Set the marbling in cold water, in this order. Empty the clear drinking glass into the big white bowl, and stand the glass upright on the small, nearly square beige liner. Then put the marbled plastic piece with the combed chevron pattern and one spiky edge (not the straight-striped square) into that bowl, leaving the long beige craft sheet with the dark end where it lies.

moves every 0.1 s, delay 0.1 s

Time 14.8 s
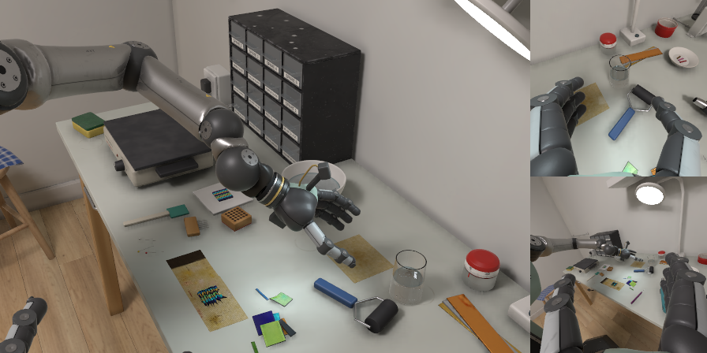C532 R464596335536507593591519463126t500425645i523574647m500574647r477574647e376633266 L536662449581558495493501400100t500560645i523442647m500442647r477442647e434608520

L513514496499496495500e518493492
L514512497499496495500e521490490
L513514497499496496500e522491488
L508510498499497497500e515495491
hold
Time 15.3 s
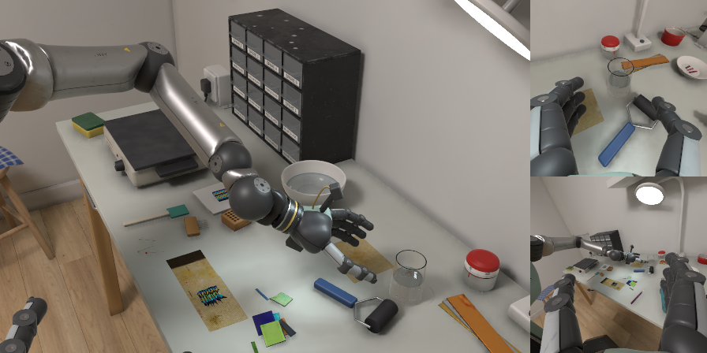C532 R465596335536507593591519463126t500425645i523574647m500574647r477574647e376634266 L544669447586552500500500400100t500560645i523442647m500442647r477442647e443604515

hold
hold
hold
hold
hold
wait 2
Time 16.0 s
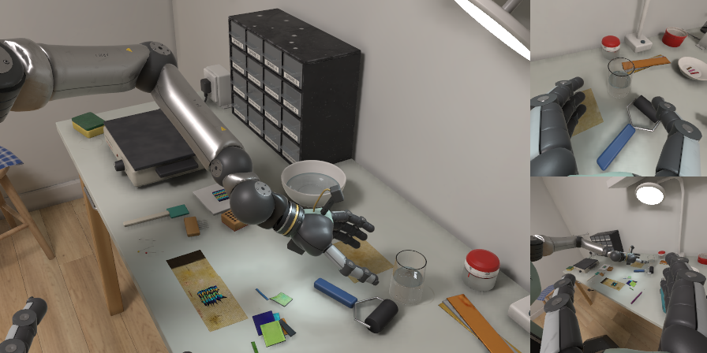C532 R464596335536507593591519463126t500425645i523574647m500574647r477574647e376634266 L543669447586552500500500400100t500560645i523442647m500442647r477442647e443604515

L507505499t500496500i500501500m500501500r500501500
L517512499t500493500i500504500m500504500r500504500
L524517498t500490500i500508500m500508500r500508500
L527519499t500490500i500510500m500510500r500510500
L526517499t500500501i500499500m500499500r500499500
L524515500t500493500i500503500m500503500r500503500e518502482
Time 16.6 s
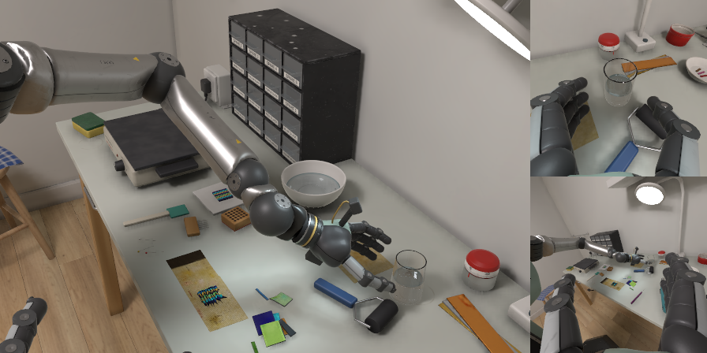C532 R465596335536507593591519463126t500425645i523574647m500574647r477574647e376634266 L555678446586552500500500400082t500550645i523450647m500450647r477450647e450609507

L520512500t500504499e518498483
L517508501t500500499e514497486
L509505501t500499499i500504499m500504499r500504499
Lt500496500i500504500m500504500r500504500
Li500503500m500503500r500503500
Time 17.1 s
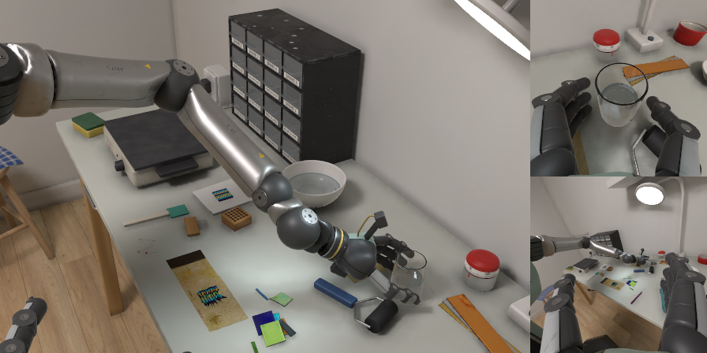C532 R465596335536507593591519463126t500425645i523574647m500574647r477574647e376634265 L564683446586552500500500400080t500550645i523453647m500453647r477453647e456608502

Lt500494500i500503500m500503500r500503500
Lt500486500i500507500m500507500r500507500
Lt500499500i500503500m500503500r500503500
Lt500499500i500504500m500504500r500504500
Lt500499500i500505500m500505500r500505500
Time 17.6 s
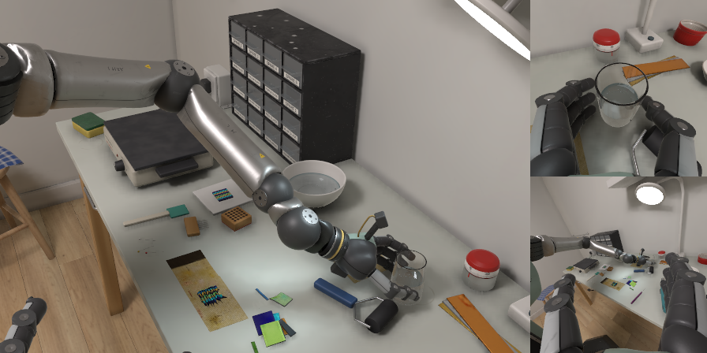C532 R464596335536507593591519463126t500425645i523574647m500574647r477574647e376634265 L564683446586552500500500400066t500542645i523459647m500459647r477459647e456608502

Lt500495500
Li500505500m500505500r500505500
Lt500495500i500505500m500505500r500505500
Lt500495500i500505500m500505500r500505500
Lt500499500i500505500m500501500r500505500
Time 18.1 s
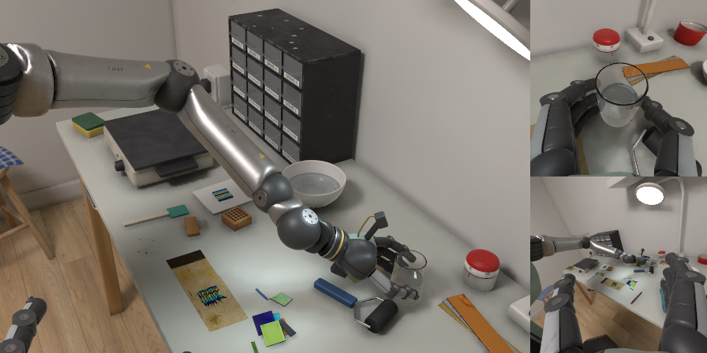C532 R464596335536507593591519463126t500425645i523574647m500574647r477574647e376634266 L564683446586552500500500400056t500538645i523465647m500464647r477465647e456608502

Li500505500r500500499
Li500505500
L499499499t500494499i500503499m500503499r500503499
Lt500483496i500507498m500509498r500509499
Lt500473493i500512497m500514497r500514498
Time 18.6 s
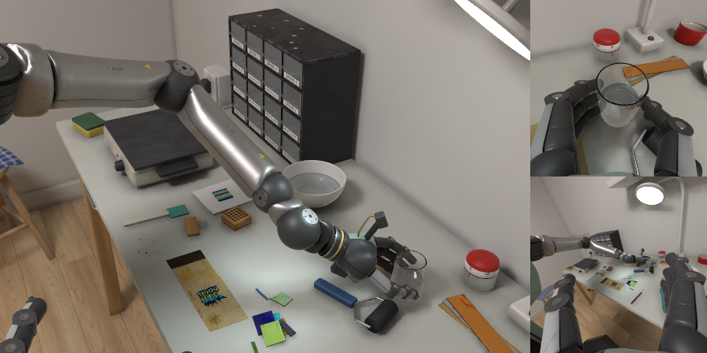C532 R464596335536507593591519463126t500425645i523574647m500574647r477574647e376634266 L564683446586552500500500400054t500537645i523469647m500465646r477466646e456608502

Lt500472492i500514497m500515497r500515497
L499497501t500472492i500515497m500516497r500516497
L498490502e501493502
L497480504e501485505
L497471505
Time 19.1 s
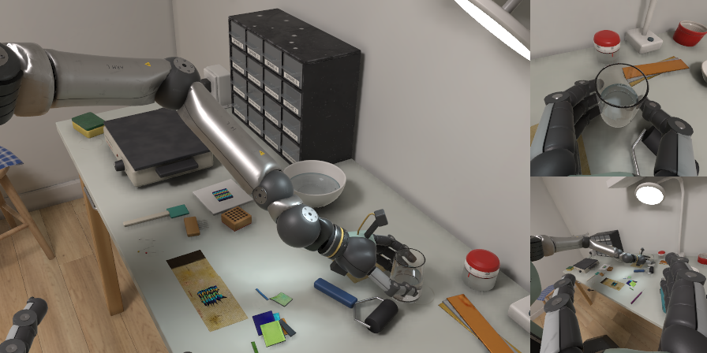C532 R465596335536507593591519463126t500425645i523574647m500574647r477574647e376634266 L563679447586552500500500400052t500536645i523470646m500466646r477467646e456605503

L496467505
L495468505
L496471505
L498483503
hold
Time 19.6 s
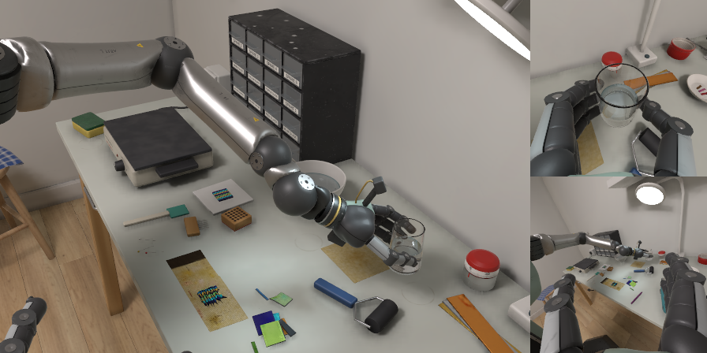C532 R464596335536507593591519463126t500425645i523574647m500574647r477574647e376634266 L562665449586552500500500400052t500536645i523470646m500466646r477467646e453599508

hold
L490496511500497500500
L480492524500493500500
L473489534500490500500
L469488539500489500500
